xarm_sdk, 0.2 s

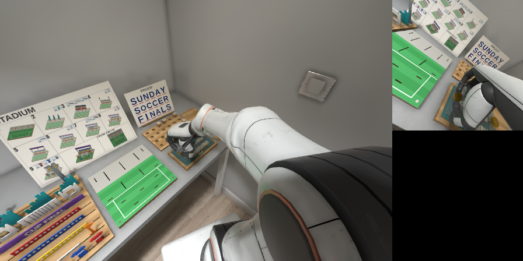R 474 8 42, 0 0 -100, 92 40 0, 15, tips 23 40 155, 28 91 157, 9 63 98, -14 59 88, -31 58 80. Camera 16 125 637, 66 -27 -70, -38 -92 0
arm.set_servo_cartesian([473.7, 7.7, 41.6, -179.7, 0.0, 113.4])
arm.set_gripper_position(96)
arm.move_thumb(22.8, 40.4, 155.2)
arm.move_index(27.5, 91.0, 156.7)
arm.move_middle(8.8, 63.1, 98.3)
arm.move_ring(-13.8, 59.0, 87.7)
arm.move_little(-30.8, 57.9, 79.7)

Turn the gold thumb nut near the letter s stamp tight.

arm.set_servo_cartesian([473.8, 7.6, 41.6, -179.7, 0.0, 113.4])
arm.set_gripper_position(51)
arm.move_thumb(6.8, 46.4, 155.2)
arm.move_index(41.5, 85.0, 156.7)
arm.move_middle(8.8, 63.1, 97.8)
arm.move_ring(-13.9, 58.8, 87.0)
arm.move_little(-30.4, 57.9, 79.8)
